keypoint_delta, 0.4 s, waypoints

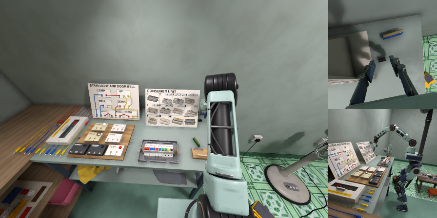R 317 634 650, -1 98 18, 100 0 7, 49. Base. Camera 696, 0 65 76, 100 0 0

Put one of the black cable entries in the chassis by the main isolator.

R498501500496500500505500500 B500500500
